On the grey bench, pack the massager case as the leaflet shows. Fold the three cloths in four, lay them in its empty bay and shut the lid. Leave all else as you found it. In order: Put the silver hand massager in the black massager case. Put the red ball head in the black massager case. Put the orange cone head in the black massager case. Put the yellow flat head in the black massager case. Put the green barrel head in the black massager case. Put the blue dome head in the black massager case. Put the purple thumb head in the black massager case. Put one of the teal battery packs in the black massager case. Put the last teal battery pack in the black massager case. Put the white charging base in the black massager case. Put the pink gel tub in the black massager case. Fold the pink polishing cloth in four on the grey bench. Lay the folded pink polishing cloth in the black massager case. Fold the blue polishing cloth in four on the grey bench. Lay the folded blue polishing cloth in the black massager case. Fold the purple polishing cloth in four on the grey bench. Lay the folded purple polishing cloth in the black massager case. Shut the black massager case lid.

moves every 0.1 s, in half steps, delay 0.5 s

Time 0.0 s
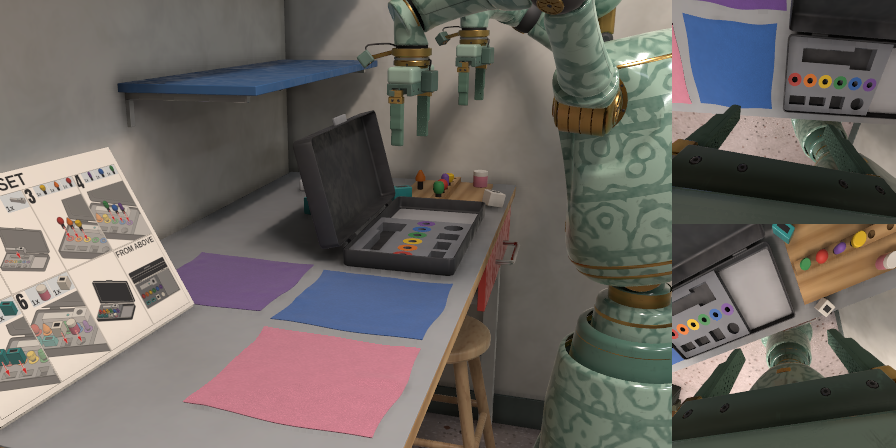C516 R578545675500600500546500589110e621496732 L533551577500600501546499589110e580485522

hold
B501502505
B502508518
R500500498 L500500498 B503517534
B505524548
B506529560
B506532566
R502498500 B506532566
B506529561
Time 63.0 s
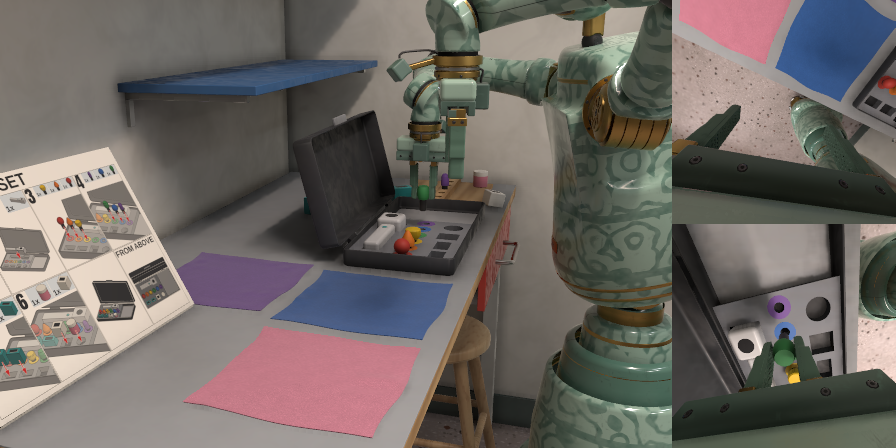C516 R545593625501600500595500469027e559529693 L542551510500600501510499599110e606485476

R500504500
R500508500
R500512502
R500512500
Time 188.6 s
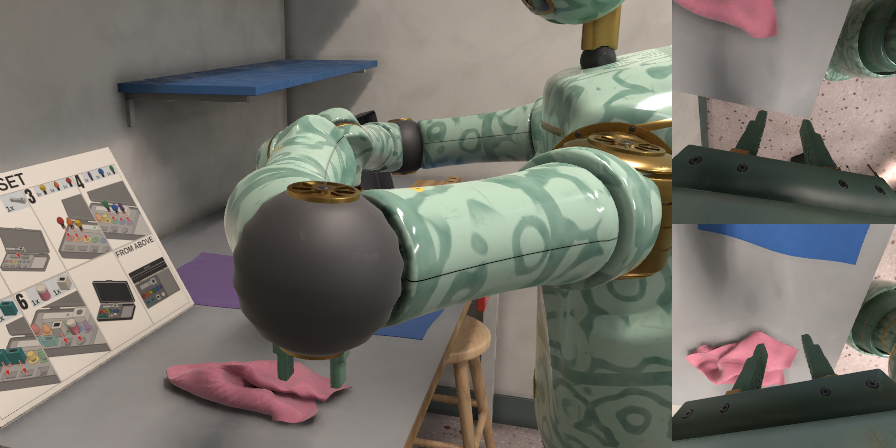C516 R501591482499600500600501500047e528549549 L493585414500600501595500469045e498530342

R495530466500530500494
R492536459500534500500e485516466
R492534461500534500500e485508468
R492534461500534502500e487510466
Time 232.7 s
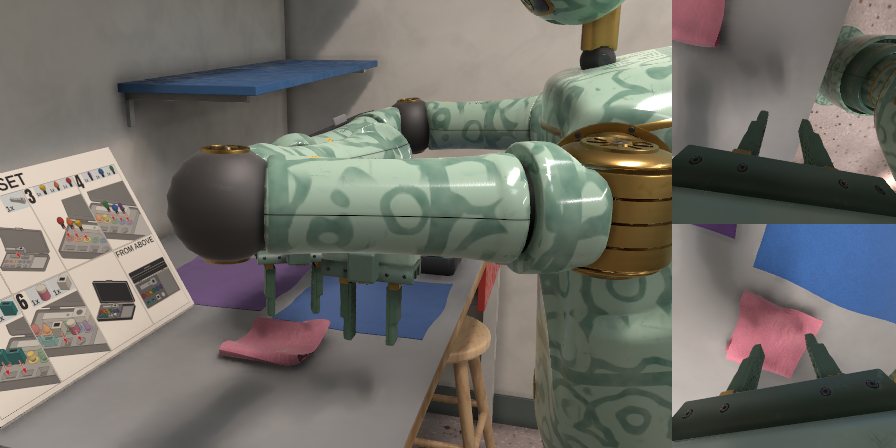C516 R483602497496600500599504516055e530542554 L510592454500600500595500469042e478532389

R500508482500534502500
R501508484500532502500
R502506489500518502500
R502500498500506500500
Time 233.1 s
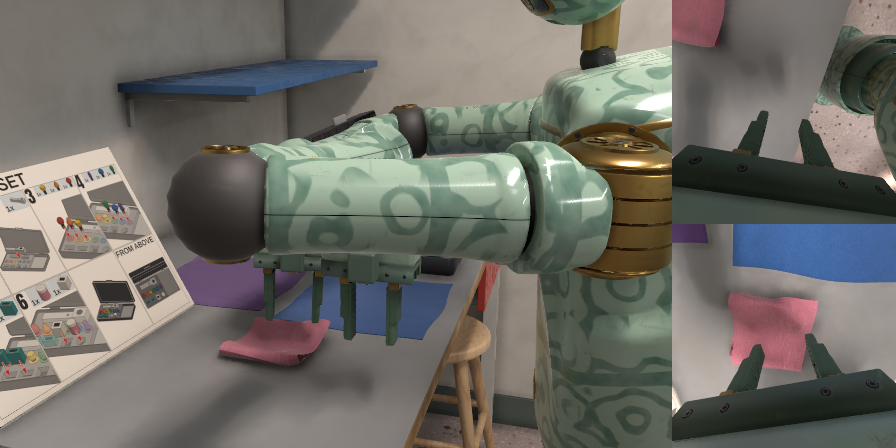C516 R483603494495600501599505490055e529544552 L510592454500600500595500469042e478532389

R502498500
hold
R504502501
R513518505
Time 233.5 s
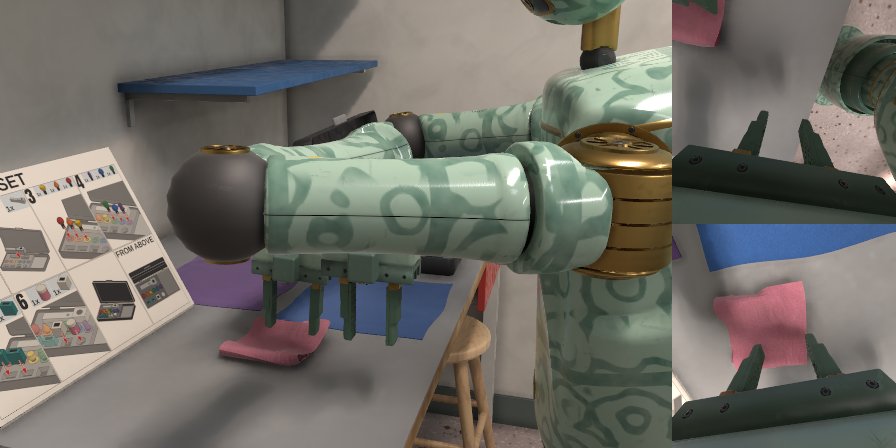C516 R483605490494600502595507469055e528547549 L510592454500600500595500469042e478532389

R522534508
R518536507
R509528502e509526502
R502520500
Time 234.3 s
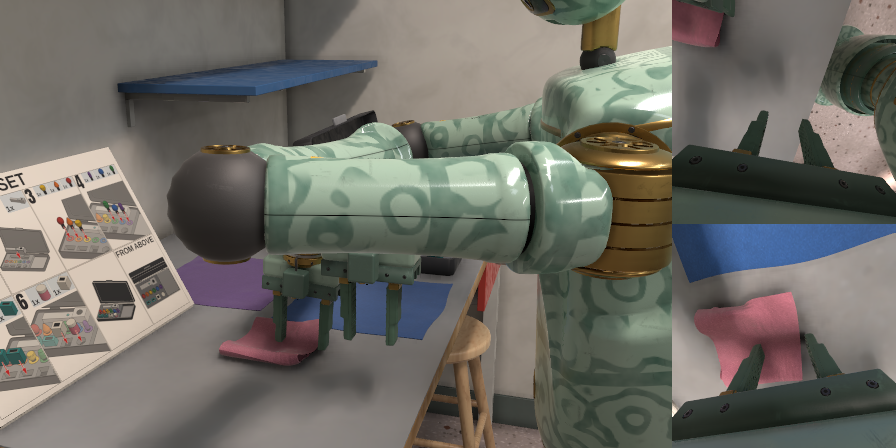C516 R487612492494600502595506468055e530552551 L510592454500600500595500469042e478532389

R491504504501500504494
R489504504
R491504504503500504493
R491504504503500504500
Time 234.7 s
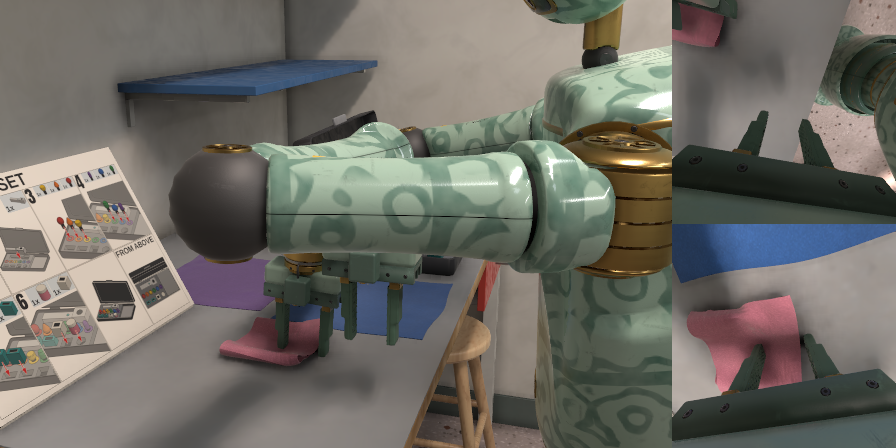C516 R487614491494600502595506469048e530553550 L511592454500600500595500469042e478532388

R493504504501500504495
R491504504501502506500
R493504504501502504494
R491504504503500504500
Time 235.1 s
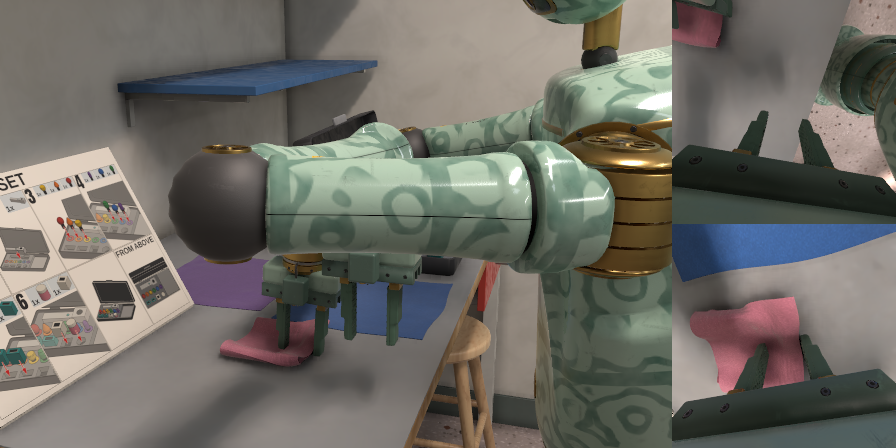C516 R486614492493600502595507469038e530553550 L510592454500600500595500469042e478532388

R491504504503500504494
R491504504501500506500
R493504504501500506495
R491504504503500505500
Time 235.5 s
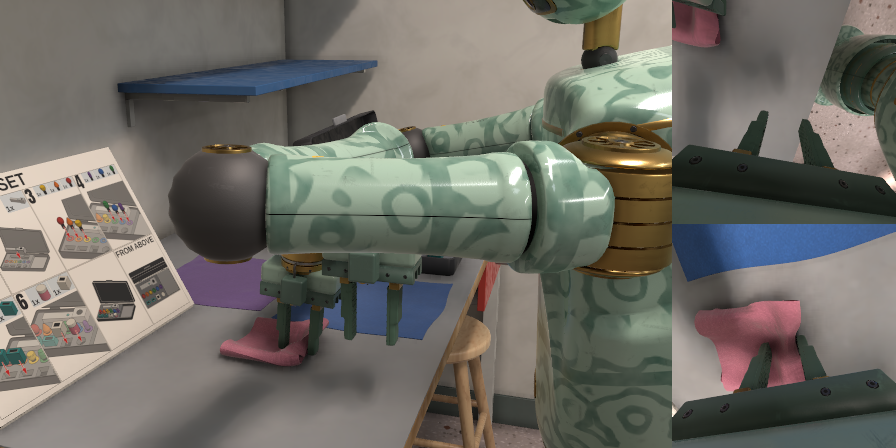C516 R485614492492600502594509468030e530553550 L510592454500600500595500469042e478532388

R492504502503500505494
R491504504501500506500
R495504503501500506494
R495504503504500507500
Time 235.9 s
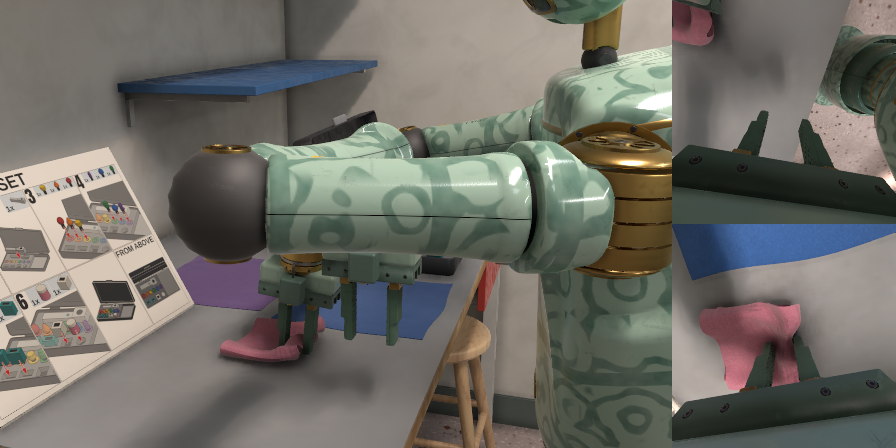C516 R484614493489599503594511469022e530553551 L510592454500600500595500469042e478532388

R496504503504500507493
R495504503501500504493
R493504504
hold
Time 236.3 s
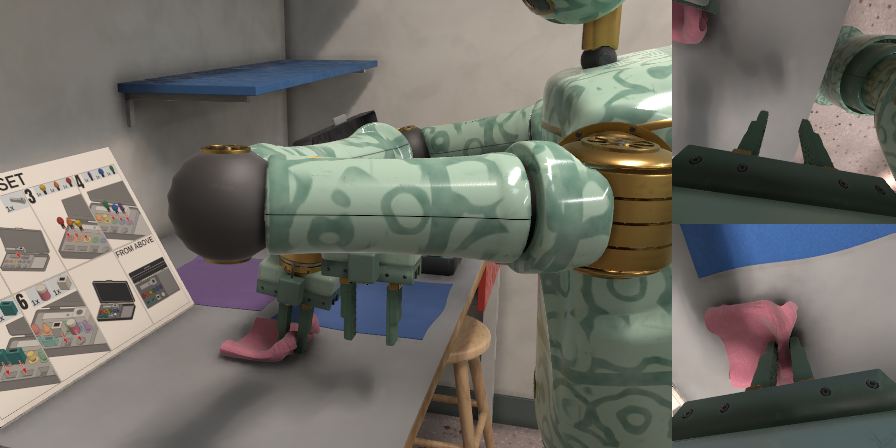C516 R482614493486599504594515469014e530553551 L510592454500600500595500469042e478532388

hold
hold
R496492503
R495480503500502500500
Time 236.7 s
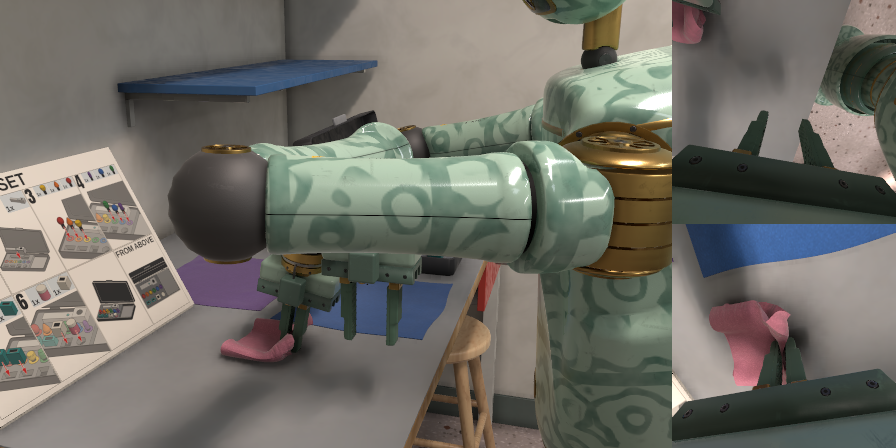C516 R482613493483598505594518470007e530552551 L510592454500600500595500469042e478532388

R494466501499502496500
R496456501498500492490
R496446501498500488500
R494442501496500489500
R496462501
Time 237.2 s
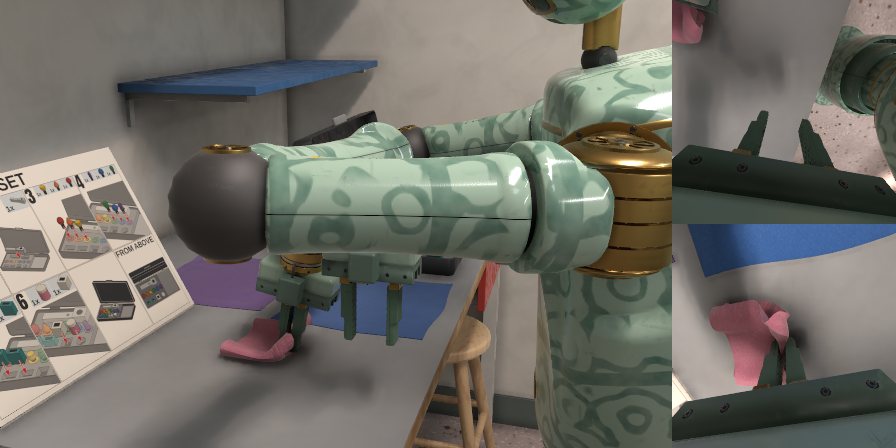C516 R481612494483598505593518469006e530551551 L510592454500600500595500469042e478532389

hold
R502498500500500498500
hold
R500500500500500500500
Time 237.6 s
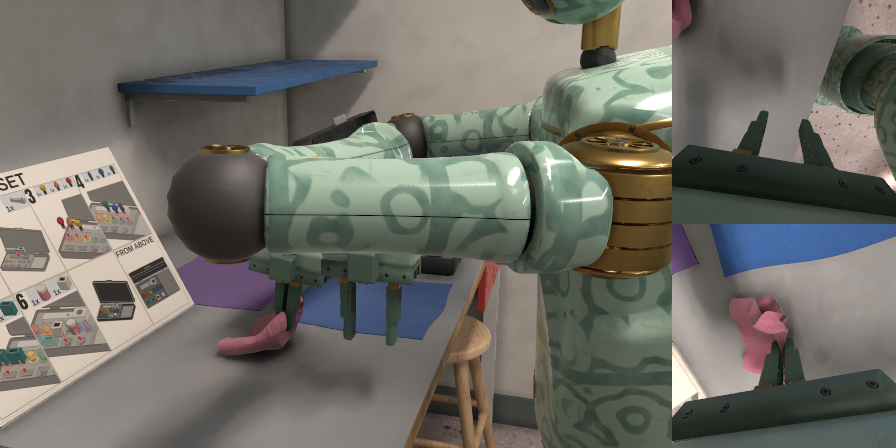C516 R480602494489599504594511468005e528544550 L510592454500600500595500469042e478532389

L500500500502498500500
L499502506510490498500
L496506511518480498500
L494506511522476500500
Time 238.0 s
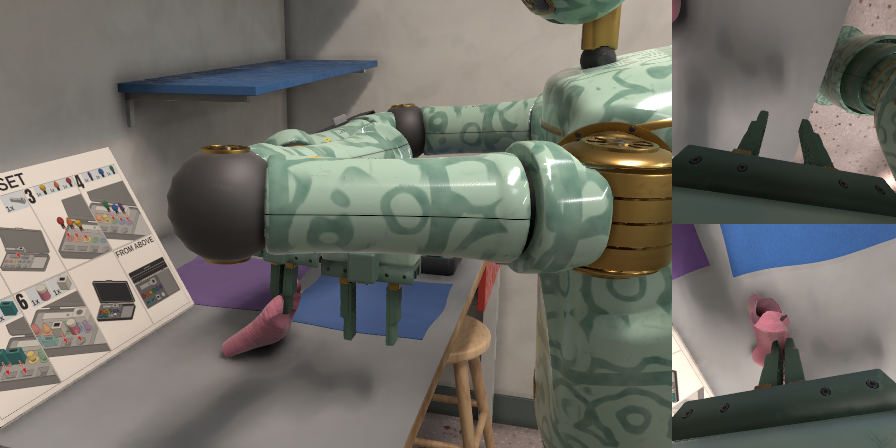C516 R479599494492600503595509469005e528543550 L510592454500600500595500469042e478532388

L494504511526474499500
L495506513526474499500
L493506514524476497500
L493504514524476497500
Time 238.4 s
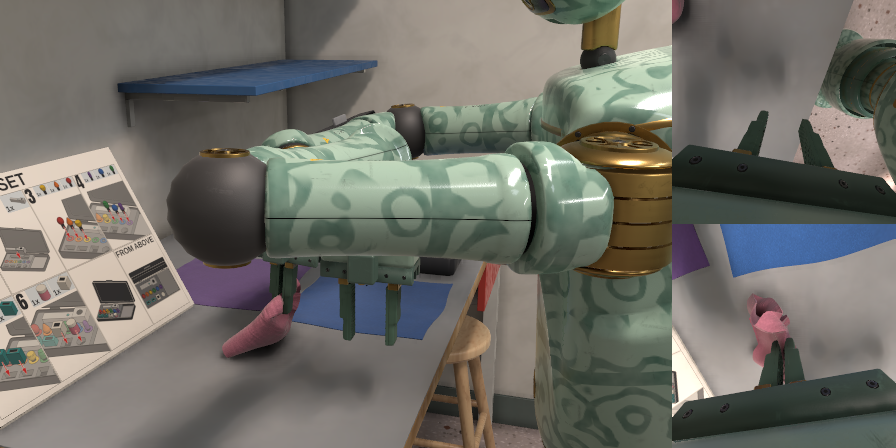C516 R479599494492600503595509469005e528543550 L510592455501600505597501474042e478535385

L492504512524474499500
L492504512524474499500
L492504512522478500500
L497502507514486499500
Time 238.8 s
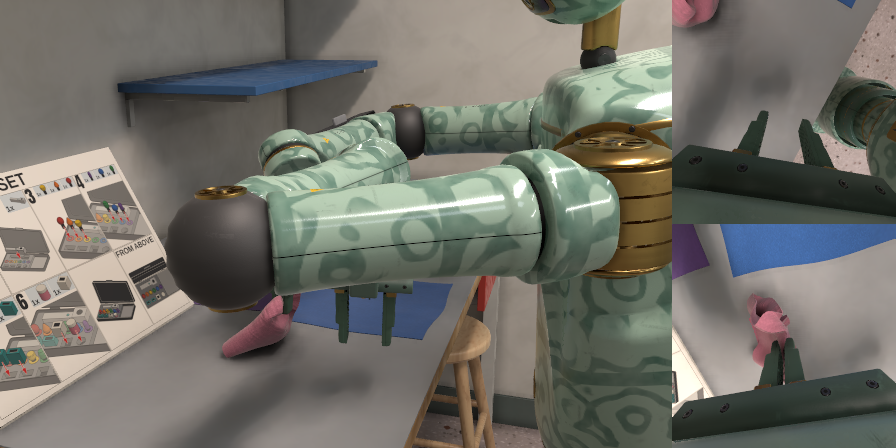C516 R479599494492600503595509469005e528543550 L508594458499597524600503494042e480542377

hold
L500498500
hold
R502496498
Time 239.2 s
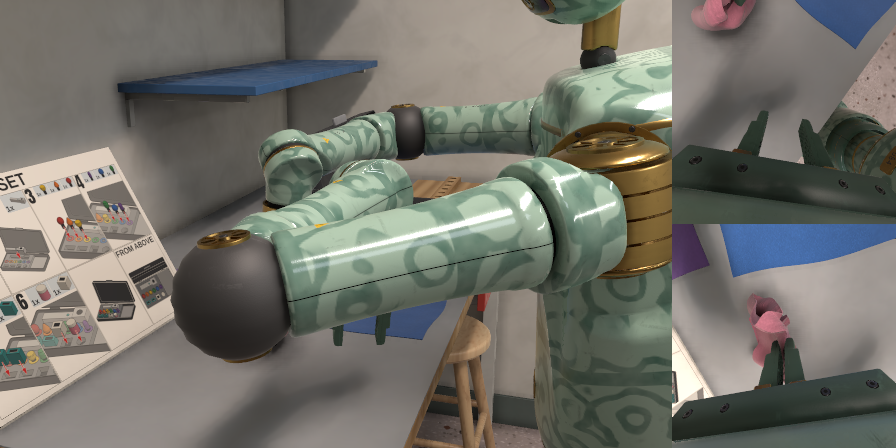C516 R479599494492600503595509469005e528543550 L506595460494591540599500513042e483548370

R500486500500500498500
R498476500499500496500
R498472500499500496500
R498472500499500496500
R498482500
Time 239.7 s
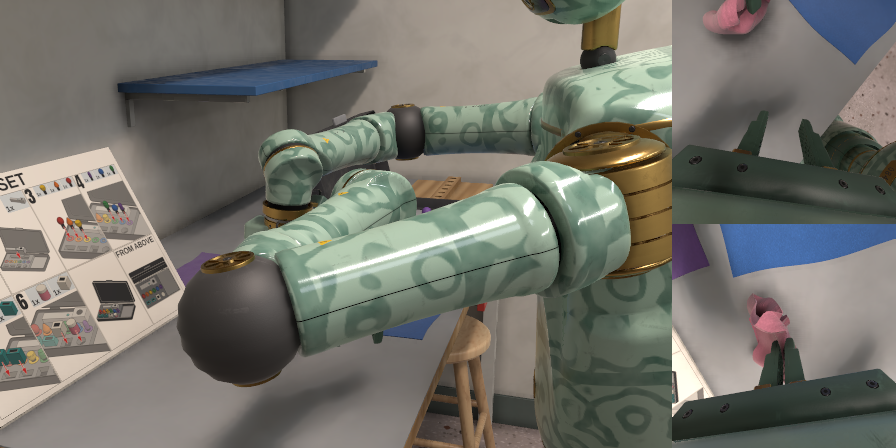C516 R479599494492600503595509469005e528543550 L506595461493590544598499517042e483549370

hold
hold
hold
hold
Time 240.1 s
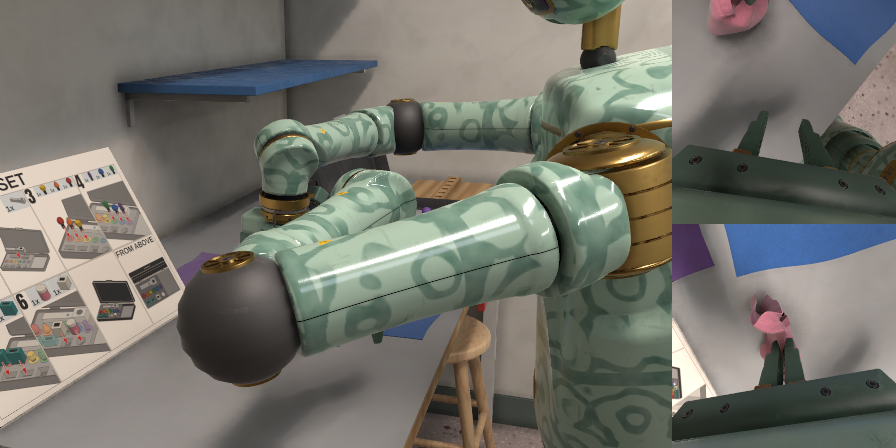C516 R479594494494600502595506469005e527539550 L506595461493590544598499517042e483549370

hold
hold
hold
hold
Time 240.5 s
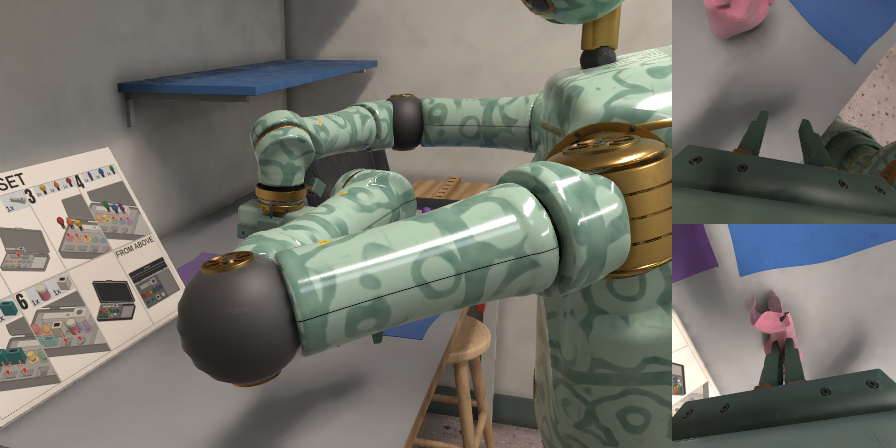C516 R478593494495600502595506469005e527539549 L506595461493590544598499517042e483549370

hold
R505472503 L504500497494508501500
R509446504500500498500 L507502495488514502500
R513440505497500496500 L509500494484516501500
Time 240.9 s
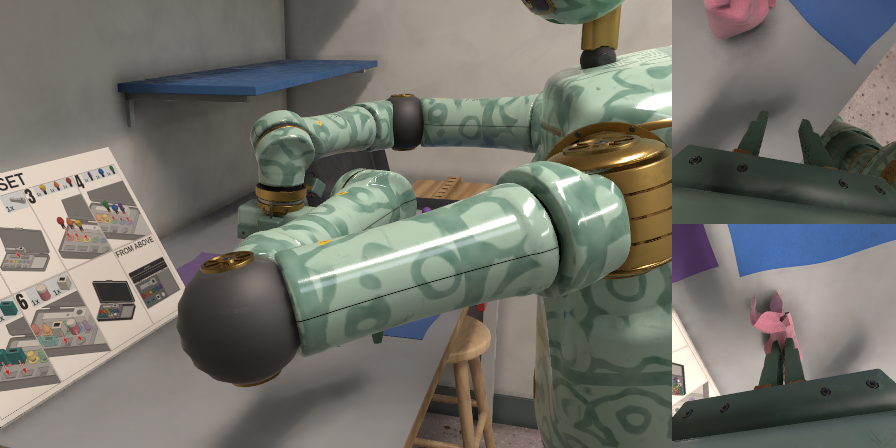C516 R479593494495600502595506469005e527539549 L506595461493590544599499517042e483549370

R516446507 L509500494484516501500
R522450516499500496500 L507500495484516501500
R529452523e517478523 L509500494486514501500
R536456527499500496500 L509500492486514501500
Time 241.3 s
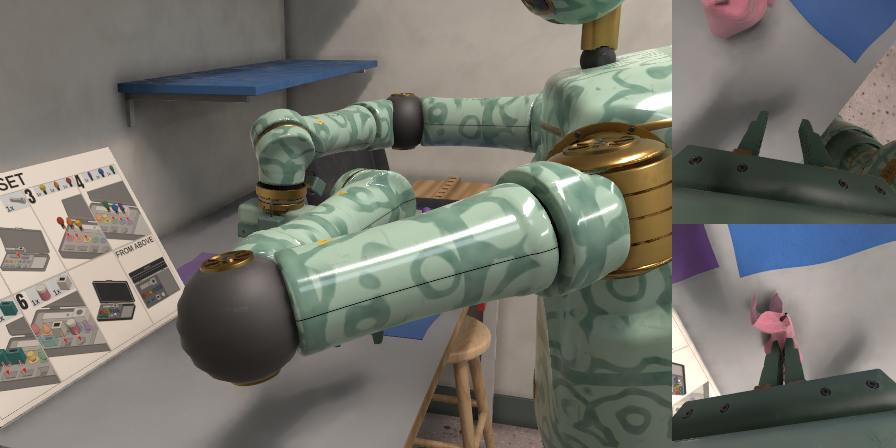C516 R479589495495600502595506469005e528535550 L506595461494591541599500513042e482548371

R541462533499500496500 L507500493484516501500
R542468535499500496500 L507498495484516501500
R540474537 L509500494486516501500
R540478537 L507500493486516501500
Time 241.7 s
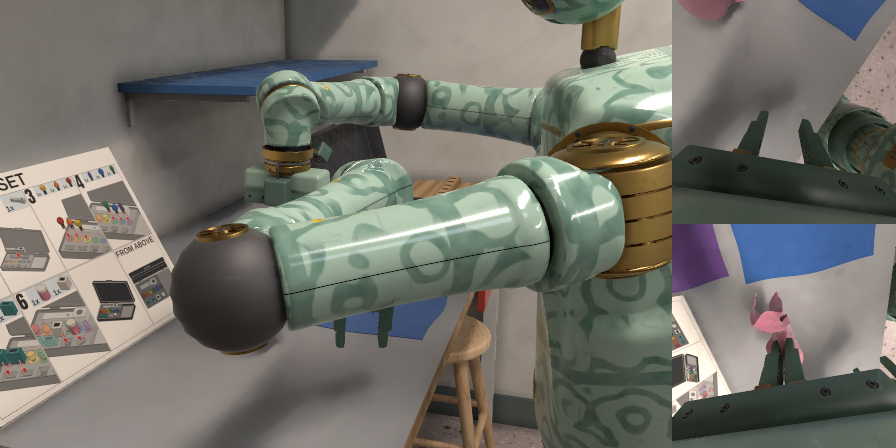C516 R483577497497600501595503468005e530529554 L508595459498595531600502501042e480544376

R538480539 L507500493484516501500
R539482541 L507498495484514501500
R541486543 L507500495486514501500
R542490545 L507500493486516501500
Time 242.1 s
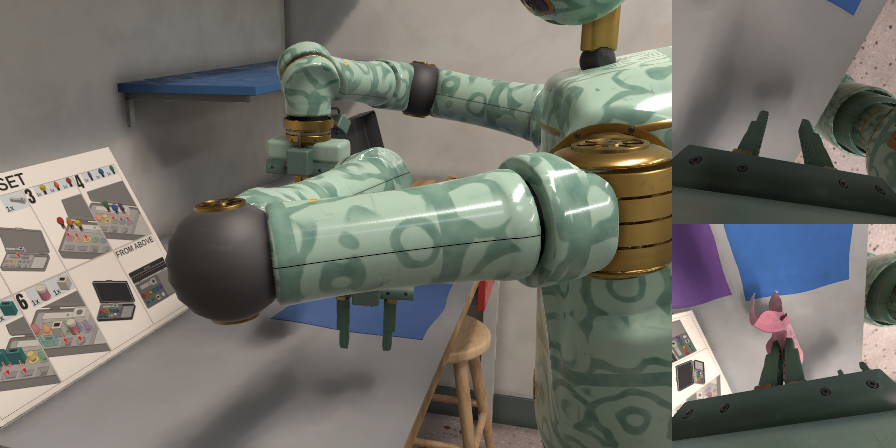C516 R492570505499600500595501469005e537525562 L509595458500598520599502489042e479540382

R539492543 L507498493486516501500
R524496528 L504498497490508502500
L502500500496502501500
L502500498
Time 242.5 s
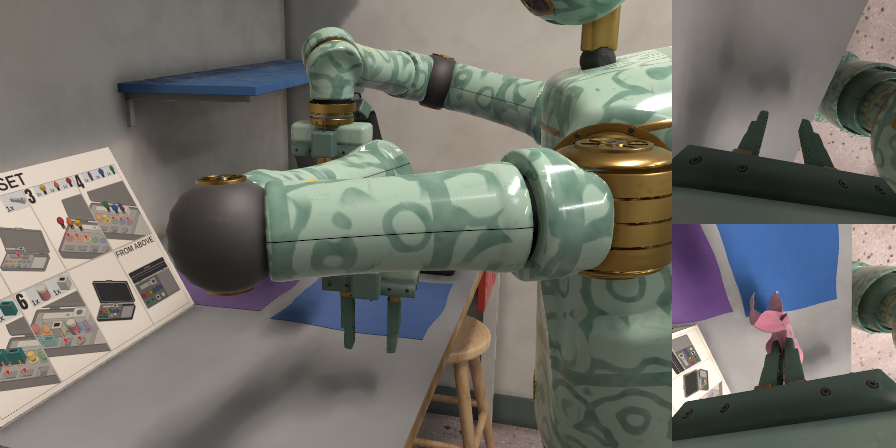C516 R500566513499600500595501469005e547524570 L511595456501600508597501477042e478537387

R500498498
R502498500
hold
hold
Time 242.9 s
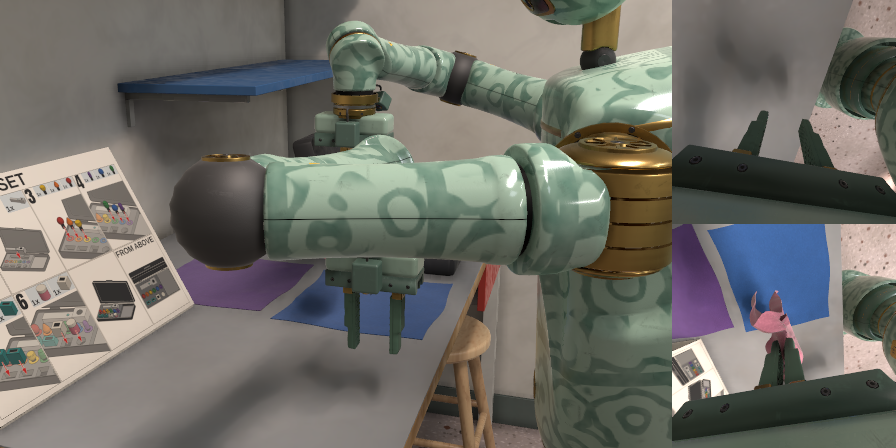C516 R507565521499600500595501469005e553523575 L512595456500600500595500469042e478534391

hold
hold
hold
hold
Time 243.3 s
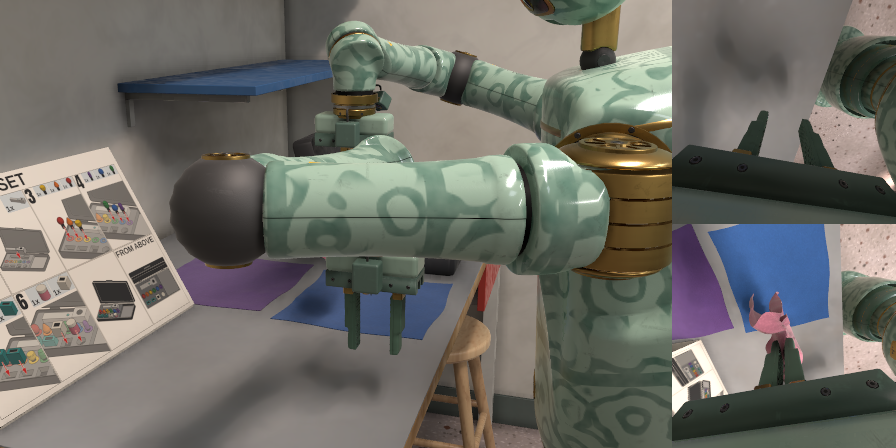C516 R506565521499600500595501469005e553523575 L512595455500600500595500469042e478534391

hold
hold
B500499500
B500493500
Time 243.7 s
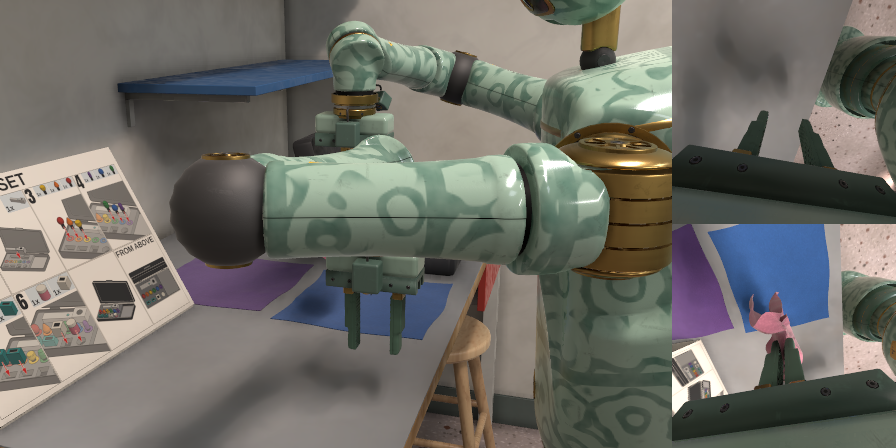C516 R506565521499600500595501469005e553523575 L512595455500600500595500469042e478534391

B500483500
B500472500
B499462500
B499454500
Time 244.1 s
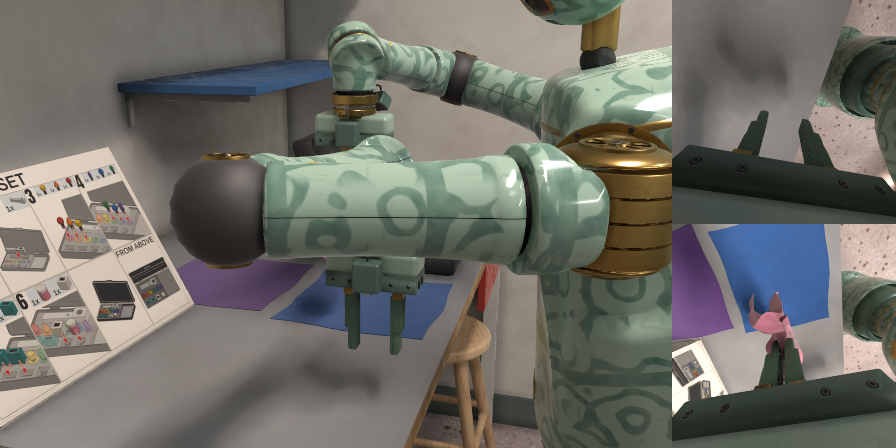C516 R506565521499600500595501469005e553523575 L512596455500600500595500469042e478534391

B499449500
B500445499
B500445499
B499447500
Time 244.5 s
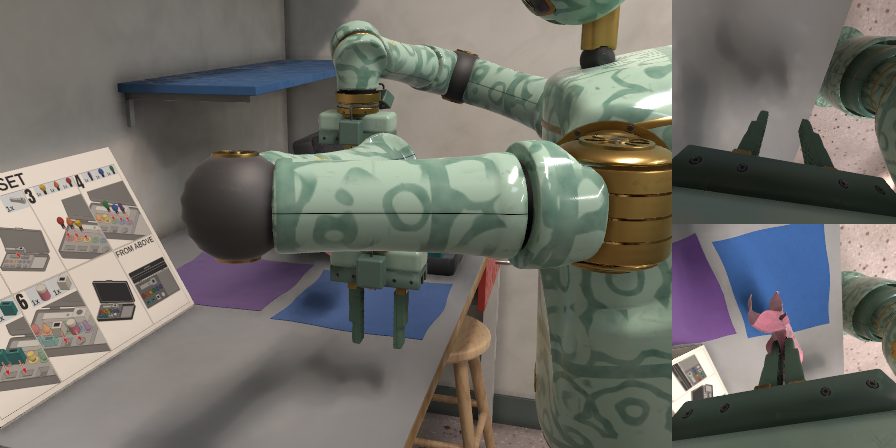C516 R509565529499600501595501469005e557523585 L514596464501600500595500469042e482534402

B499450500
B499456500
B500465500
B500475500
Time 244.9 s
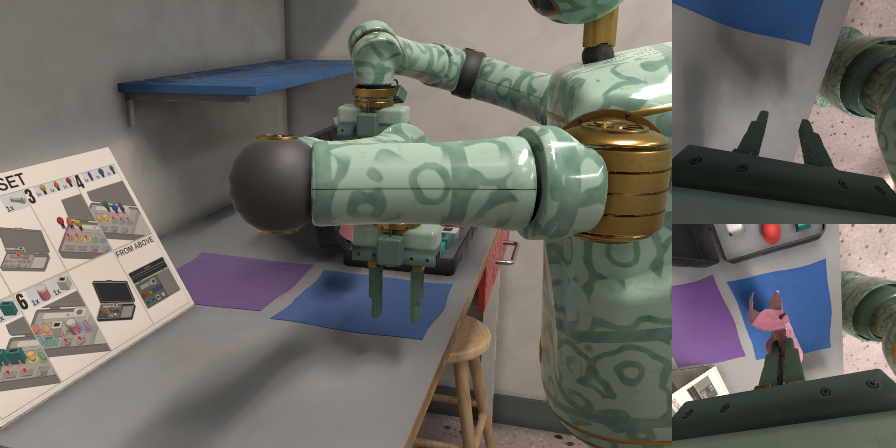C516 R517565551499600500595501469005e565523608 L522595486500600500595500469042e489534424

B500486500
hold
hold
hold
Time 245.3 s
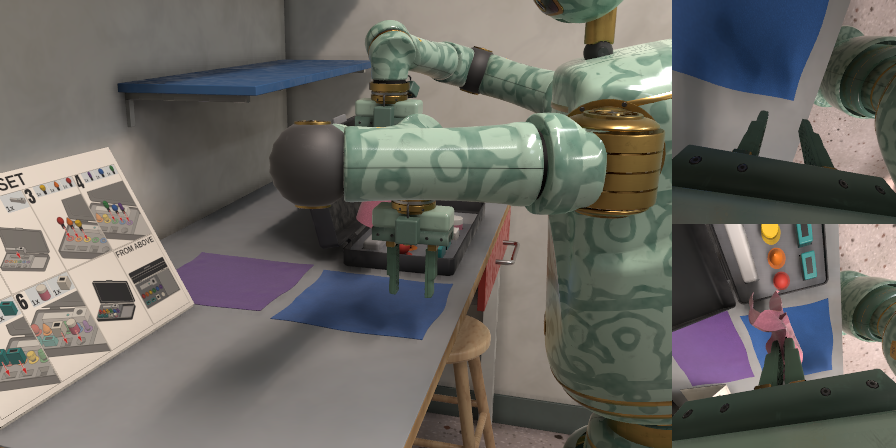C516 R524565571499600500595501469005e571523626 L529595505500600500595500469042e495534442

hold
hold
hold
hold
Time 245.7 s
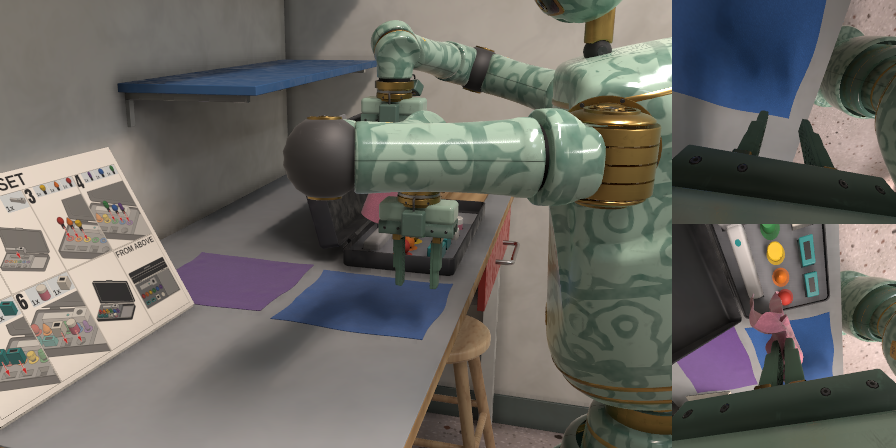C516 R525565576499600500595501469005e572523629 L530595510500600500595500469042e496534446

hold
hold
hold
hold
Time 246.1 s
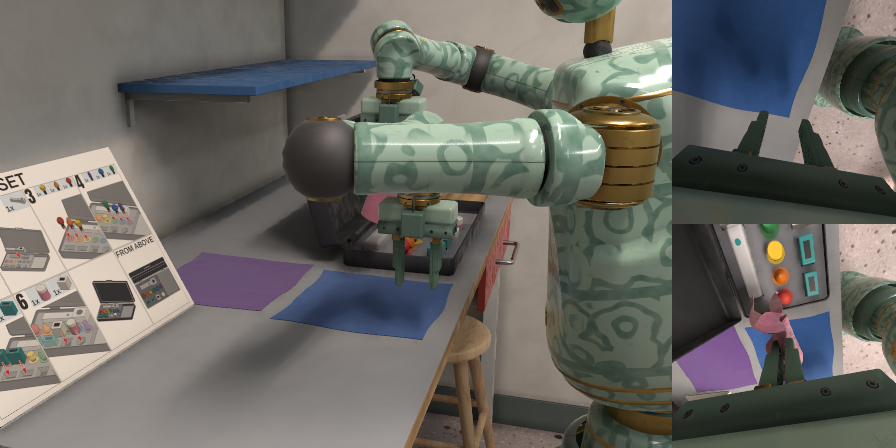C516 R525565576499600500595501469005e572523629 L530595510500600500595500469042e496534446

hold
hold
hold
hold
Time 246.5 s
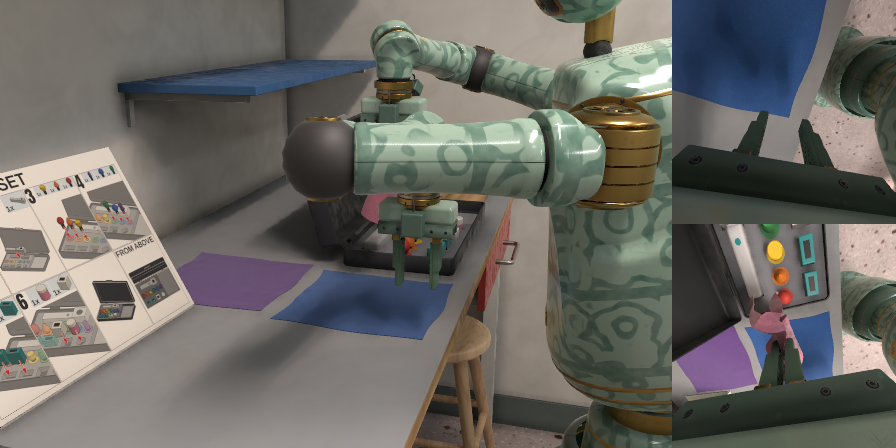C516 R525565575499600500595501469005e572523629 L530595510500600500595500469042e496534446

hold
R510498531
R520498561
R525498573500500502500
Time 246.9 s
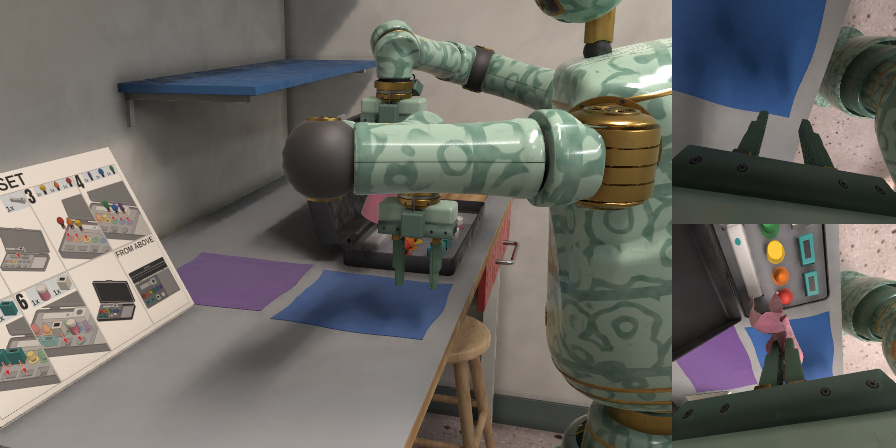C516 R525565575499600500595501469005e572523629 L530596510500600500595500469042e496534446

R523500573
R520500569
R520498571502500502500
R520498571
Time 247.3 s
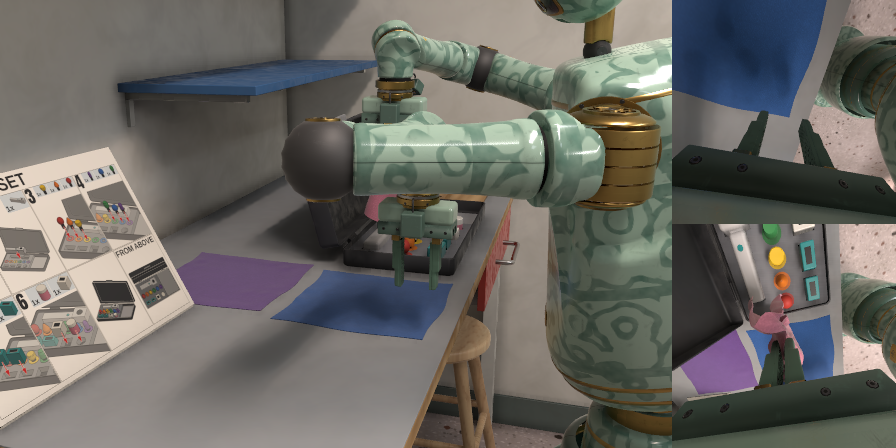C516 R527565582499600500595501469005e578523632 L530596510501600500595500469042e496534446

R521498573
R520498571
R520500571502500502500
R518500572503500504500
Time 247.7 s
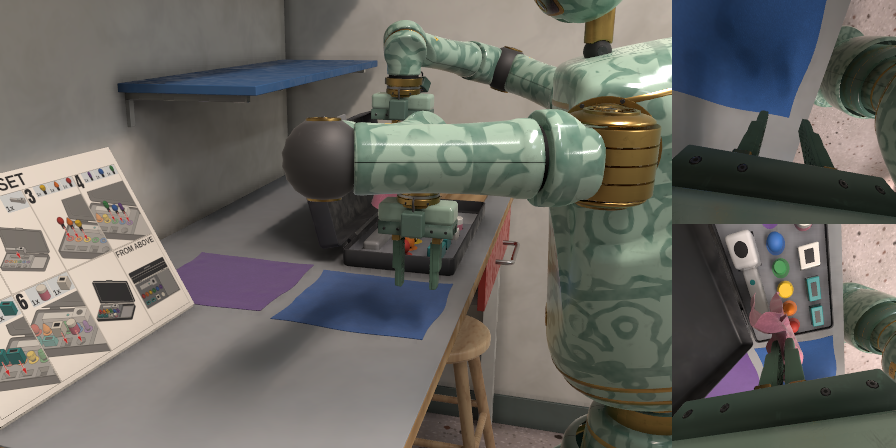C516 R531565598498600501595502469005e591524638 L530596510501600500595500469042e496534446

R518498572
R518500572501500504500
R517500574503500504500
R515500575503500504500
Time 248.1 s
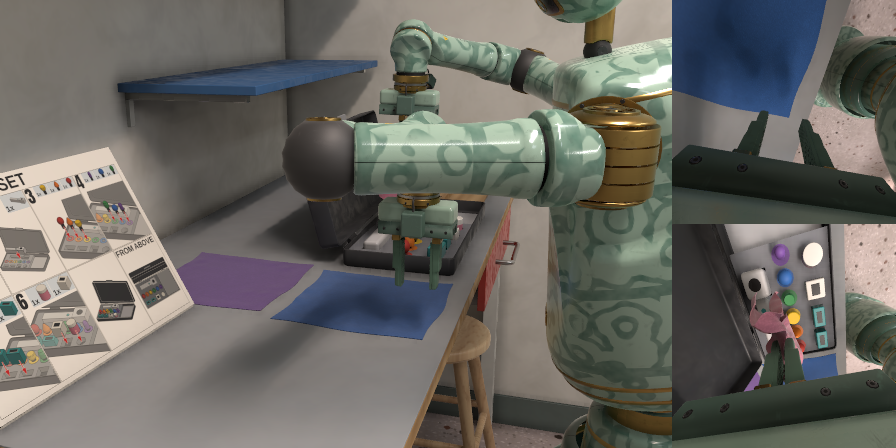C516 R536565614497600501595503469005e603526640 L530596510501600500595500469042e496534446

R515502575503500504500
R514502573503500504500
R512502571503500504500
R510504569503500504500
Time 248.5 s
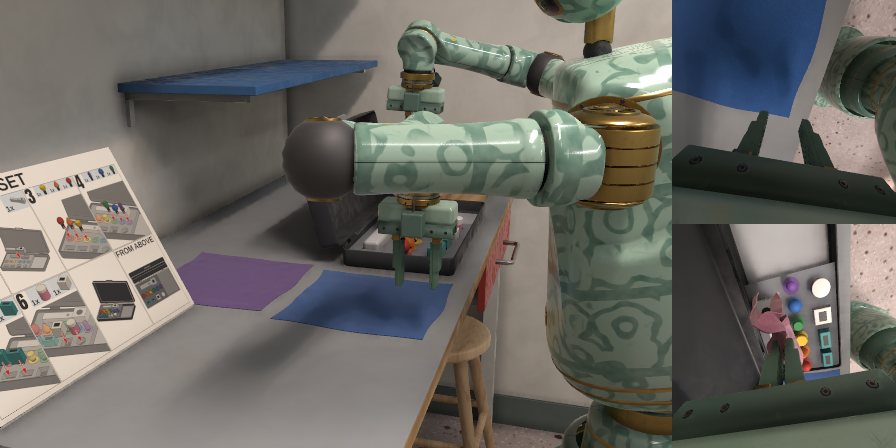C516 R539565630494600502595506469005e612528641 L530595510500600500595500469042e496534446

R509510566503500505500
R507522566503500505500
R503532565503500505500
R500542563503500505500
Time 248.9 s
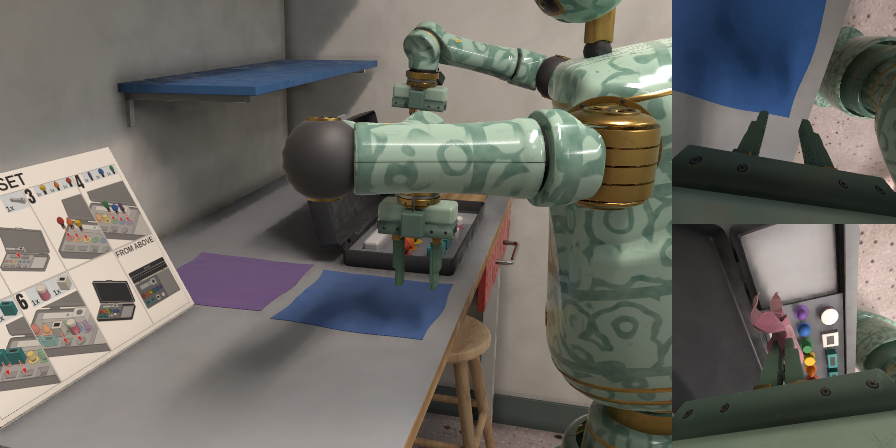C516 R542565647491600503595509469005e617529641 L530595510500600500595500469042e496534446

R499544555503500505500
R499528535
hold
hold
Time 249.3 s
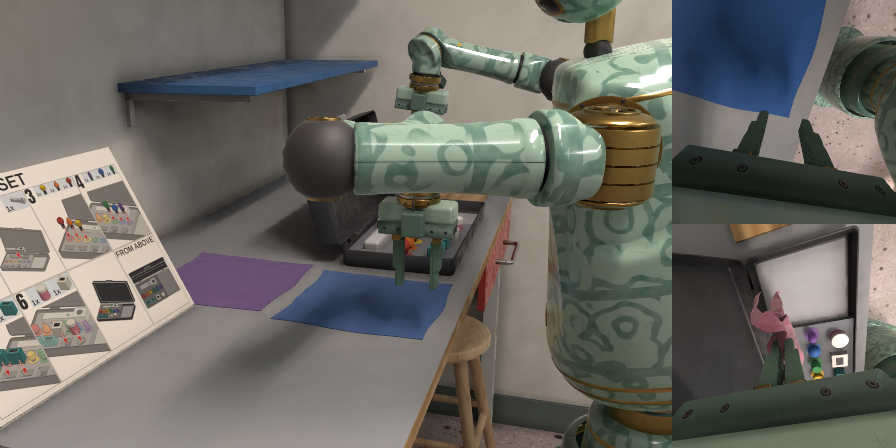C516 R543570662488599504594513469005e619531641 L530595510500600500595500469042e496534446

hold
hold
hold
hold
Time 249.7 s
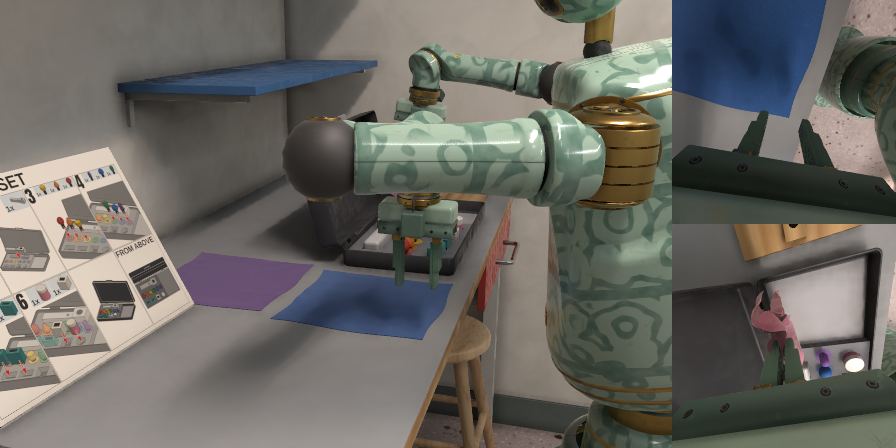C516 R543577670485599505594516470005e618532641 L530595510500600500595500469042e496534446

R502498500
hold
hold
hold
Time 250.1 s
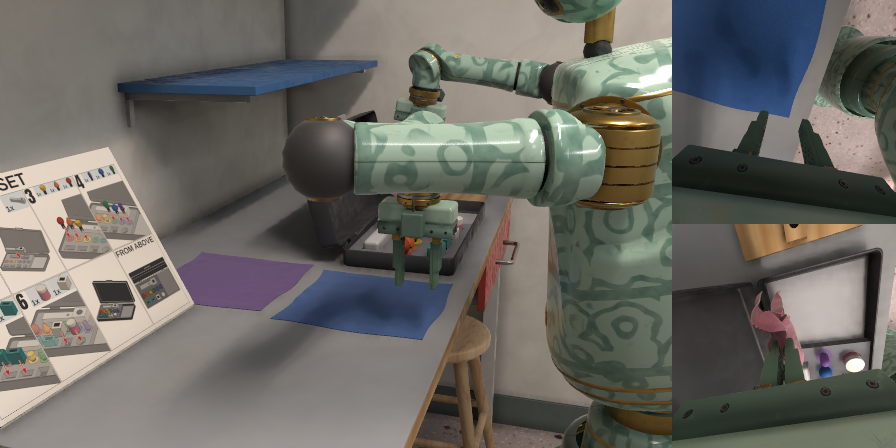C516 R543576669485599505594516470005e618532641 L530595510500600500595500469042e496534446

hold
hold
hold
R504512497500500502500
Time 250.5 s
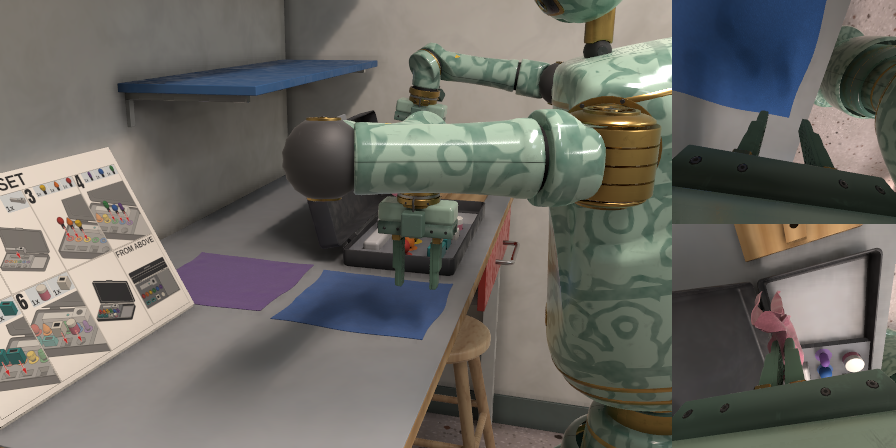C516 R543576669485599505594516470005e619532641 L530595510500600500595500469042e496534446

R507526496
R509532496501500504500
R509530496501500504500
R511530496501500504500
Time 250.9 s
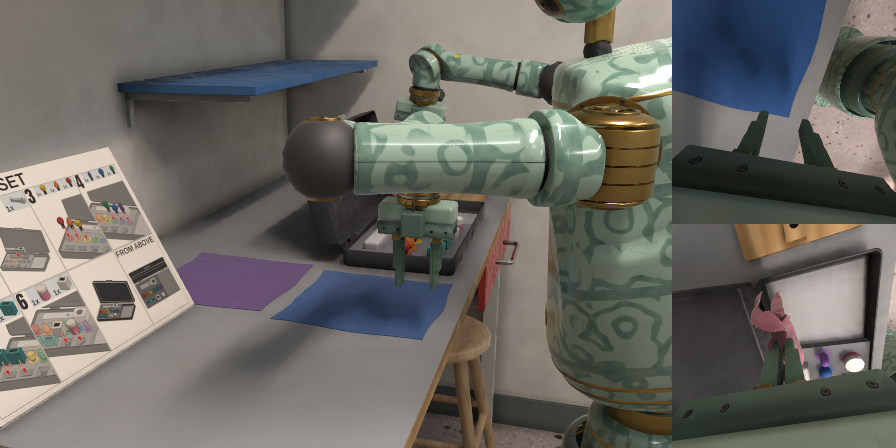C516 R543576669485599505594516470005e619532641 L530595510500600500595500469042e496534446

R512530498501500506500
R511530496501500506500
R511528496501500506500
R513528495501500506500
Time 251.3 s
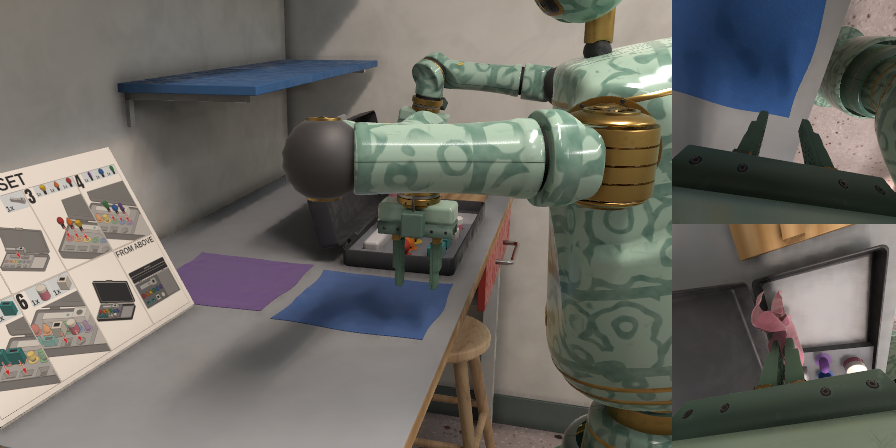C516 R545583669483598506594518470005e622534641 L530595510500600500595500469042e496534446

R513528495501500506500
R513528495501500506500
R513528495501500506500
R515528495503500505500
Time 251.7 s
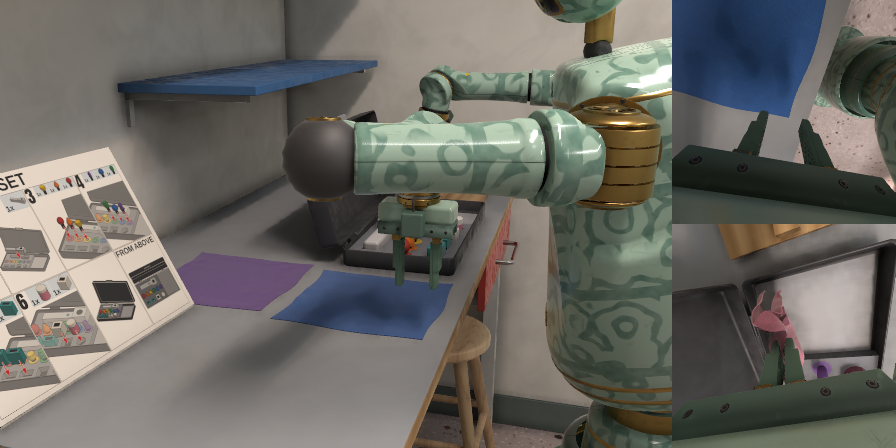C516 R547590668479598507593522470005e627535640 L530595510500600500595500469042e496534446

R517526495504500507500
R517526495502500508500
R517526493501500506500
R517524495503500505500
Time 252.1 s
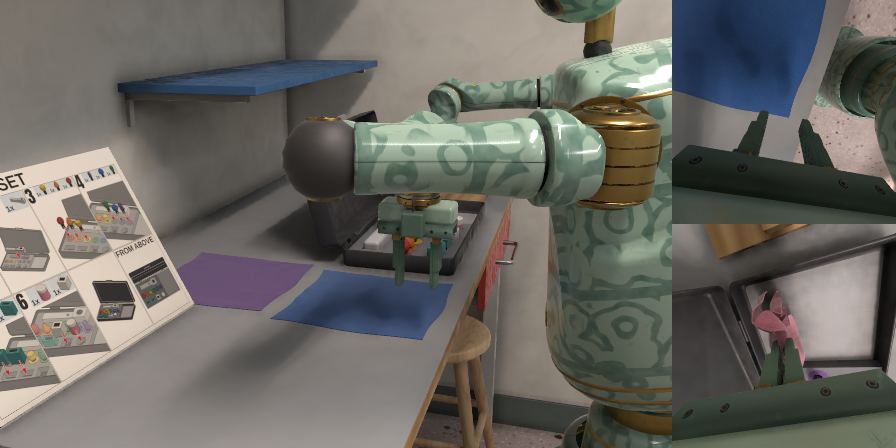C516 R550596667475597508592526470005e632536639 L530595510500600500595500469042e496534446

R517524495502500508500
R511514496
R504502497500500502500
hold
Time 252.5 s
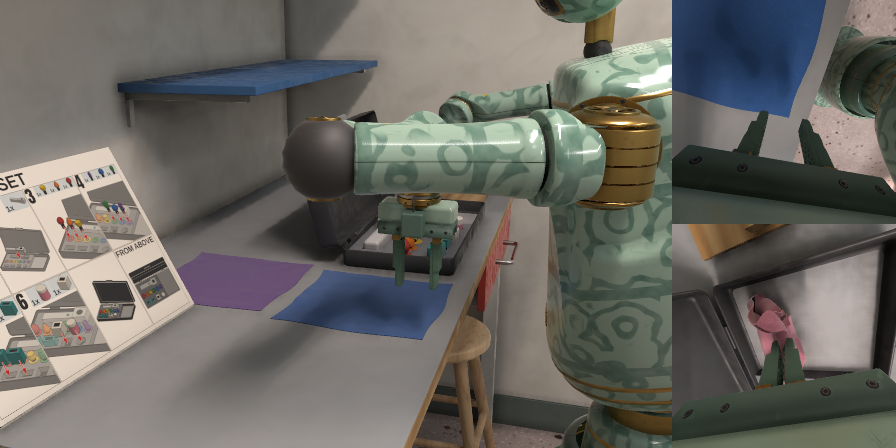C516 R553602666471595510590531470005e637536637 L530595510500600500595500469042e496534446

hold
R512502498500500502500e515506495
R520504496503500504500e527508491
R523506493503500505500
